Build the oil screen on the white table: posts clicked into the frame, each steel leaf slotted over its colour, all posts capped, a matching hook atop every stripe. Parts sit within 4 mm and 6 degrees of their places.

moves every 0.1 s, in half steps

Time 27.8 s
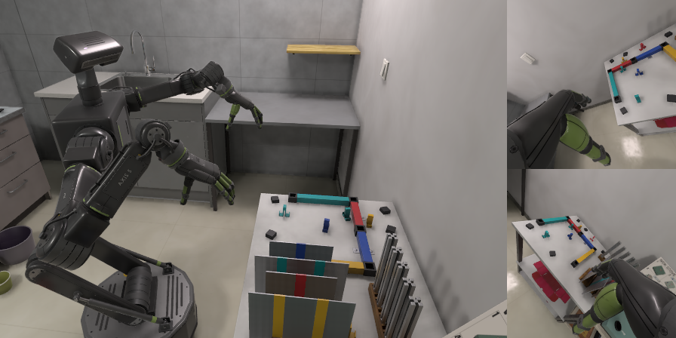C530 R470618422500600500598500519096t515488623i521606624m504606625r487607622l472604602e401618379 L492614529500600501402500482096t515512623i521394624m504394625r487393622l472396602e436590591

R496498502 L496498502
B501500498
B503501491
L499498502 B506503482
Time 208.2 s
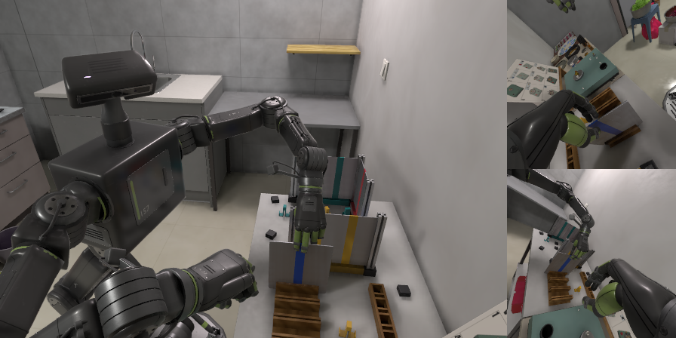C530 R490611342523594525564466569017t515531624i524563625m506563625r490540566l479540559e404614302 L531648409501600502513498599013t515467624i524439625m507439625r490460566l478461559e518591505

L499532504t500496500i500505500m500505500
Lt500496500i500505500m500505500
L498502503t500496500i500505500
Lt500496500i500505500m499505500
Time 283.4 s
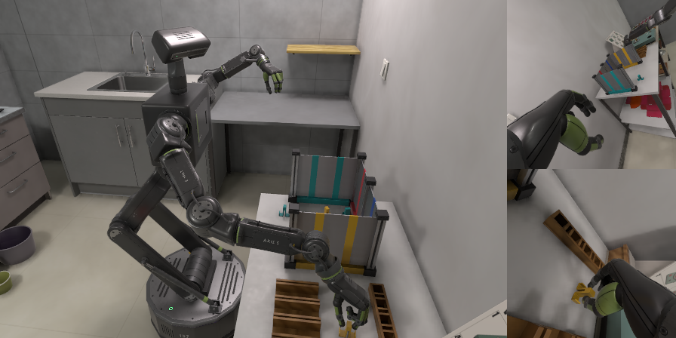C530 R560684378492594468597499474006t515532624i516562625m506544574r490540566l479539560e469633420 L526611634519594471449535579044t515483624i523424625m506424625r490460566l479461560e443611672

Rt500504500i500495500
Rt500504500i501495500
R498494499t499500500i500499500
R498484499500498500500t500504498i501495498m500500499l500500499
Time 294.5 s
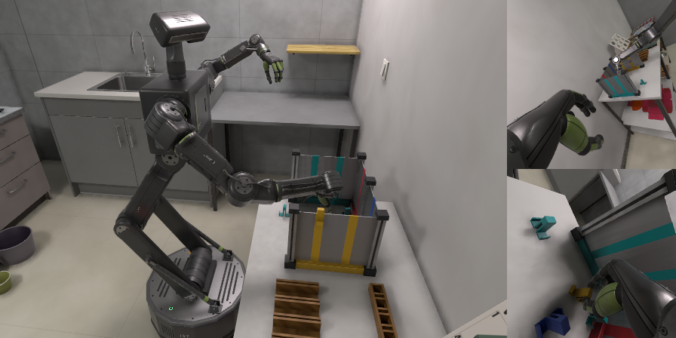C530 R570683497534594509479498598009t515529624i516562626m507543574r490540566l478539559e491633452 L527599634519594471449535579044t515483624i523424625m506424625r490460566l479461560e442599672

Rt500504500i501494500
Rt500501500i501496499
Rt500505498i501493497m500500499r500500499l500500499
R498488499500502500500t501510497i502489496m500500497r500500497l501500497
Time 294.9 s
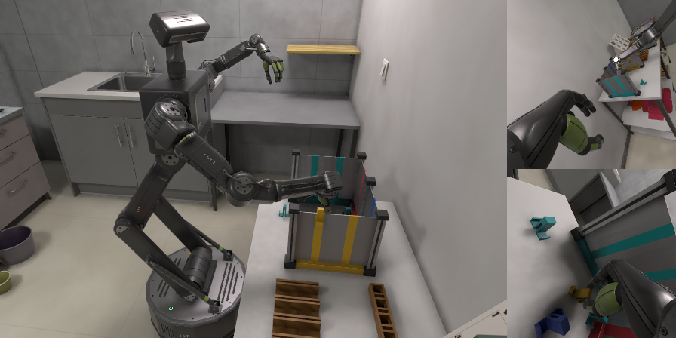C530 R570683497534594509479498598008t515528625i516559626m507543574r490540566l478539559e491633452 L526599634519594471449535579044t515483624i523424625m506424625r490460566l479461560e442599672

R497476498500504500500t501513496
R498468493500512500500i501489497m500500497r500500497
R498466489500520500500i501489496m500500497r500500497l501500498
R500464477500528500500m500500497l500500498e484492465
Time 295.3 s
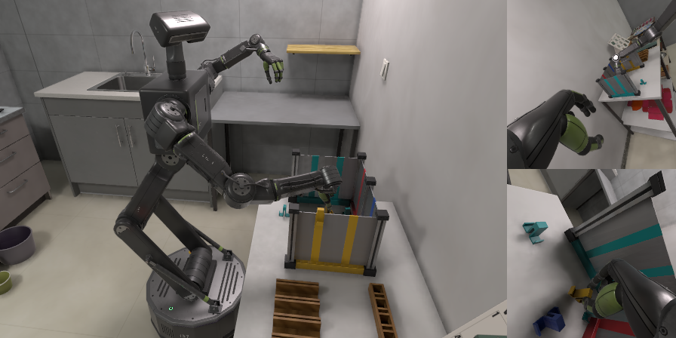C530 R570678496534594505488499599006t515530624i516559626m507544570r490540562l479539556e489632448 L527599634519594471449535579044t515483624i523424625m506424625r490460566l479461560e442599672

R499462469500534500500t502511497m500500497r500500497l500500498
R499462462500536500500m500500497r500500497l500500498
R499464462501536498500
R501464458501536498500m500500497r500501497l500501498
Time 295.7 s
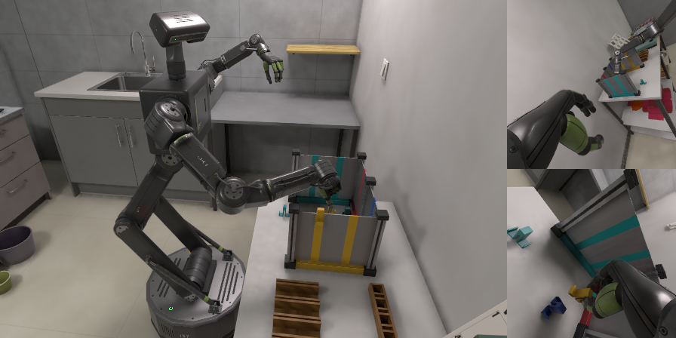C530 R571670488534594497514499599006t515530624i516559625m507544566r490540559l479539553e484631440 L526599634519594471449535579044t515483624i523424625m506424625r490460566l479461560e442599672

R500464457500536500500
R499462454500536500500
R499462454500538500500m500501498r500501499l500501499
R499460454500538500500
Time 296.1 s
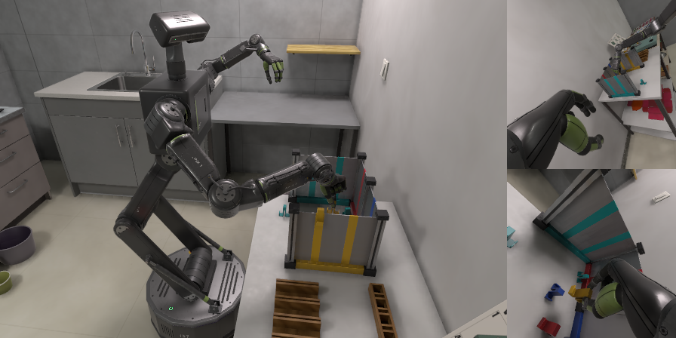C530 R571663478532594487540499592007t515530624i516559625m507544564r490541557l478541552e480628433 L526599634519594471449535579044t515483624i523424625m506424625r490460566l479461560e443599672

R500458457502536501500
R500454457500536500500r499502499l500501499
R500454457500538500500
R498452456500538500500
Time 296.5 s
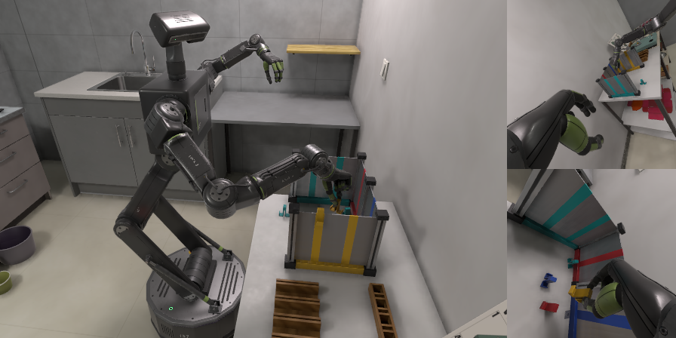C530 R571653469527594479564499577007t515530624i516559625m507545563r490542556l478542551e478625429 L526599634519594471449535579044t515483624i523424625m506424625r490460566l479461560e443599672

R498452456500536500500
R499452454500536500500
R499454454500536500500
R499454454500536500500e506474492
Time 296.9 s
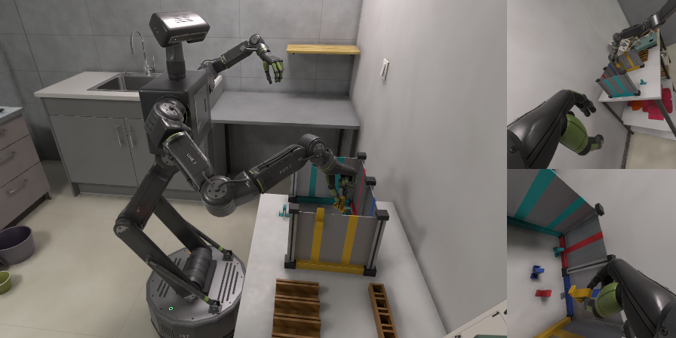C530 R571644459520594473582499557007t515530624i516559625m507545563r490543556l478542551e478621427 L526599634519594471449535579044t515483624i523424625m506424625r490460566l479461560e443599672

R501454456499538502500
R501458453499538502500
R501462453500536500500
R502462451500536500500
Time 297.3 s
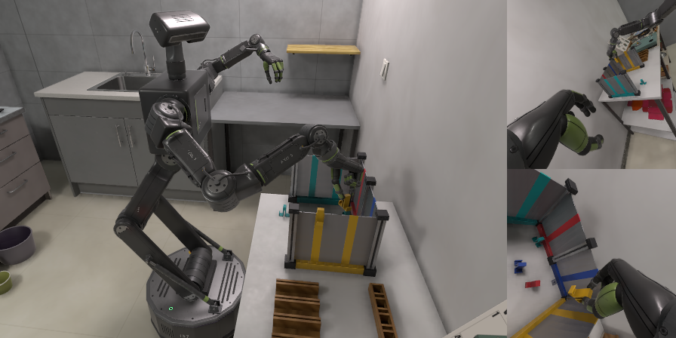C530 R571635450512594469595499532007t515530624i516559625m507545563r490543556l478542551e479616426 L527599634519594471449535579044t515483624i523424625m506424625r490460566l479461560e442599672

R501464453500536500500
R501466453499536502500
R500470450499536502500
R502476451500534500500
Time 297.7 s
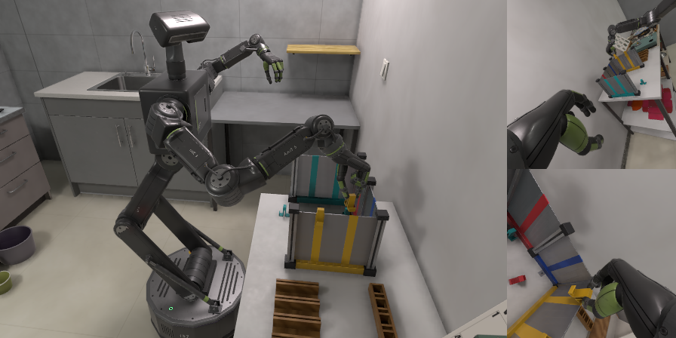C530 R571628439502594467600500506007t515530624i516559625m507545563r490543556l478542551e482612427 L526599634519594471449535579044t515483624i523424625m506424625r490460566l479461560e442599672

R501484456500530500500
R499496469499524502500
R499506482497516500500
R499506492498508499500
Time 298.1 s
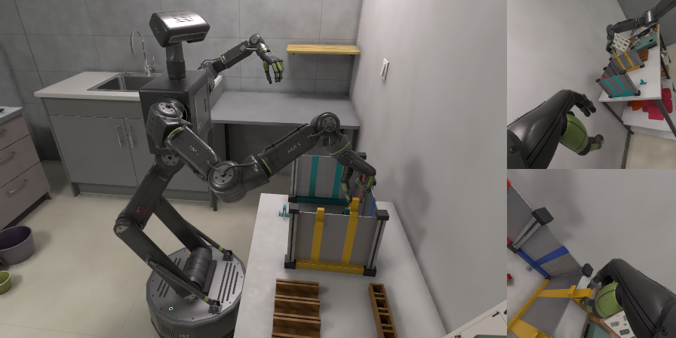C530 R572627432495594467599501488007t515530624i516559625m507545563r490543556l478542551e484611428 L526599634519594471449535579044t515483624i523424625m506424625r490460566l479461560e442599672

hold
hold
R498504499498500496500
R501510498496500495500
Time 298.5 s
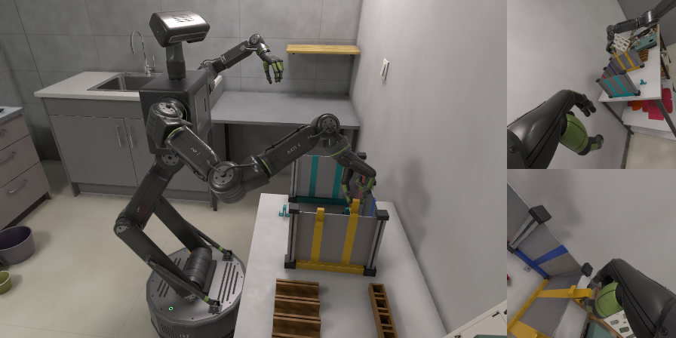C530 R572628432496594466599499486007t515530624i516559625m507545563r490543556l478542551e483611427 L526599634519594471449535579044t515483624i523424625m506424625r490460566l479461560e442599672

R501510498
R498508499
R498510499
R497512498
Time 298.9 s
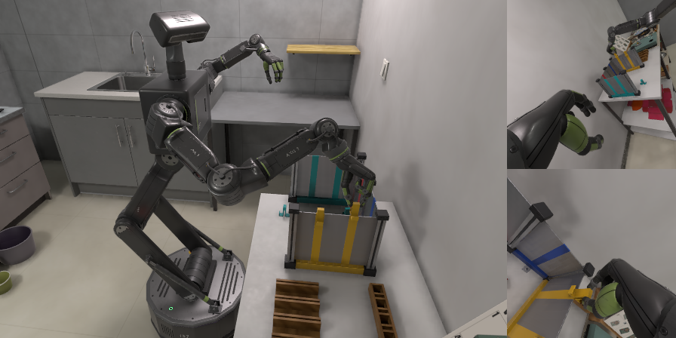C530 R572630432497594465599498486007t515530624i516559625m507545563r490543556l478542551e483613427 L526599634519594471449535579044t515483624i523424625m506424625r490460566l479461560e442599672

R497508498
hold
hold
R497510500498498499500
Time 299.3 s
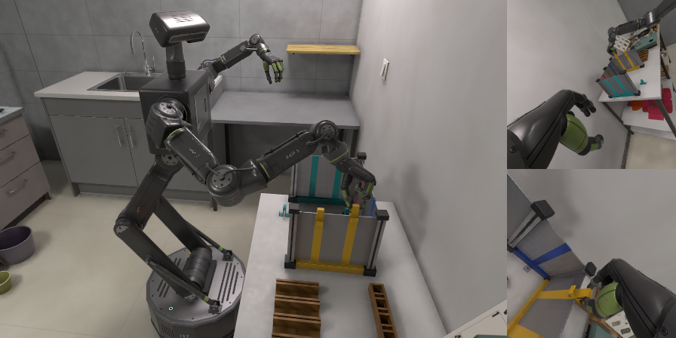C530 R572632432497594465599498486007t515530624i516559625m507545563r490543556l478542551e482613427 L526599634519594471449535579044t515483624i523424625m506424625r490460566l479461560e442599672

R497522500
R497526500
R498522499
R498514499
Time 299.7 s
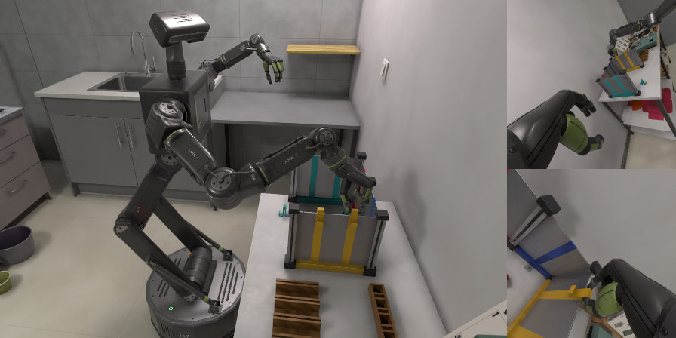C530 R572637432498593465599497487007t515530624i516559625m507545563r490543556l478542551e481616427 L526599634519594471449535579044t515483624i523424625m506424625r490460566l479461560e442599672

R497504498
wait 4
R497500498
hold
hold
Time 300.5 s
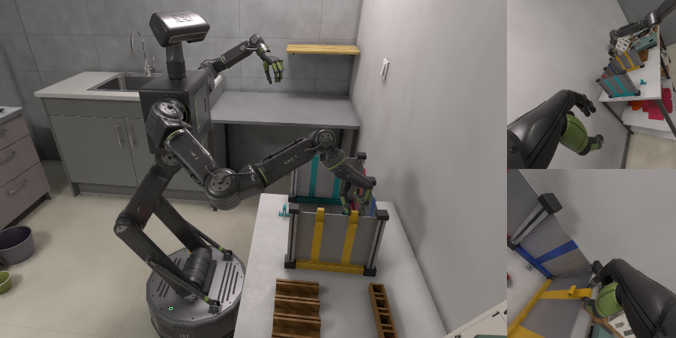C530 R572637432498593465599497487007t515530624i516559625m507545563r490543556l478542551e481616427 L526599634519594471449535579044t515483624i523424625m506424625r490460566l479461560e442599672

Rt501506499i501494499
Rt500499500i500499500
Rt500498500i500502500
Rt500496500i499504499
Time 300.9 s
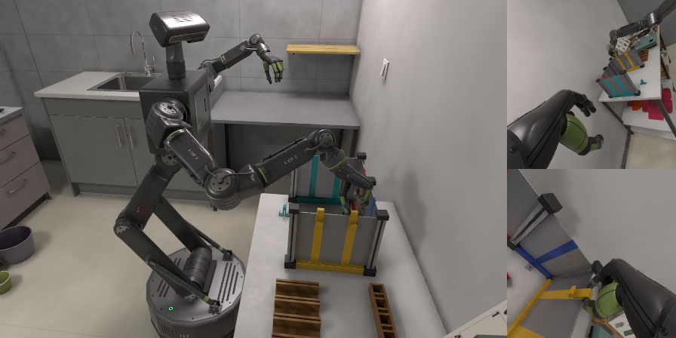C530 R572637432498593465599497487010t515528624i516560626m507545563r490543556l478542551e481616427 L526599634519594471449535579044t515483624i523424625m506424625r490460566l479461560e442599672

Rt500492500i499511499m500500502r500499502l500499501
Rt500491500i499512499m500497504r501497503l501497503
Rt500494500i500508500m500499507r500498506l500498504
Ri500502500r500499504l501498506
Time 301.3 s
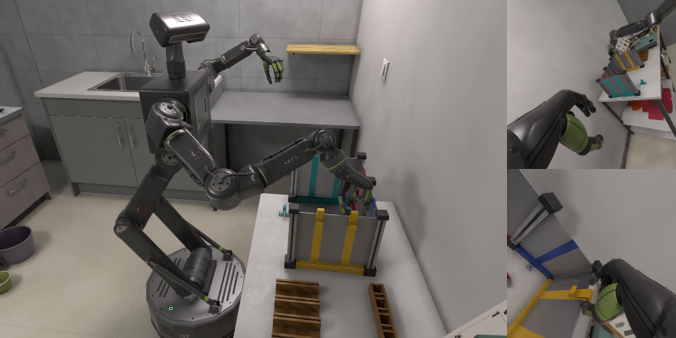C530 R572638432498594465599497487022t515520624i515572625m507543568r490540560l478540554e481616427 L527599634519594471449535579044t515483624i523424625m506424625r490460566l479461560e442599672

Rt500500501m499500506r500500503
Rt500503500m499500505r500501504l501500504
R500490497t500503500m500500502
R500478497t500503500m500501502r500500502
